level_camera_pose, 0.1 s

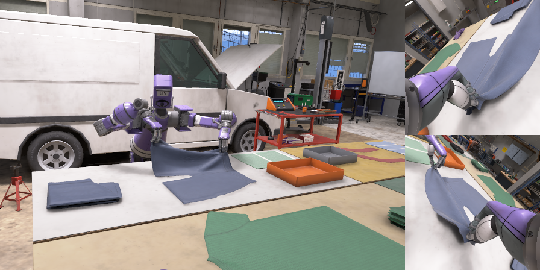R -241 447 1799, 0 100 0, 83 0 -56, 0, tips 16 39 125, 21 54 126, 7 53 126, -11 42 119. L 141 511 1906, 0 100 0, 13 0 99, 0, tips 14 -37 125, 22 -51 126, 3 -51 127, -12 -47 122. Base. Camera 615, 1 22 98, 100 -5 0
R440612700500600500583500444000t500500500i500500500m500500500r500500500 L535628727500600500513500599000t500500500i500500500m500500500r500500500 B500500500

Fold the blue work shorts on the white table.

R442606694500600500579500438000t505543474i497473486m497485492 L537625723500600500506500600000t507454473i496528485m503515491
